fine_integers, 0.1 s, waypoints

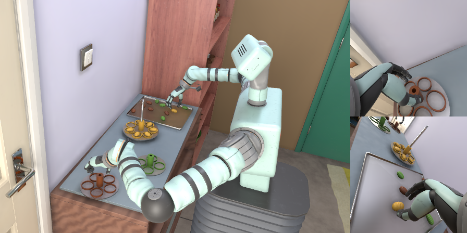R 449 -482 53, 0 1 -100, 73 68 1, 36, tips 13 15 105, 18 64 105, 3 64 105. L 551 207 86, 8 -35 -93, -98 -21 0, 45, tips 13 -10 104, 18 -68 106, 4 -68 105. Base. Camera 94 1142 948, 18 -85 -50, -95 -27 12
44917,-48215,5289,-12458,-28762,-142,3599,1266,1508,10458,1763,6361,10522,316,6374,10545,55054,20727,8626,22404,-18063,4185,4502,1285,-1028,10442,1810,-6793,10560,377,-6786,10504,0,0,0

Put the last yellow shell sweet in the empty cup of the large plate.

45010,-48119,5274,-7985,-30314,-220,3630,1276,1598,10451,1761,6366,10520,337,6433,10559,55061,20792,8552,22371,-18140,4146,4530,1293,-1038,10444,1806,-6865,10478,381,-6793,10500,5,-32,-1
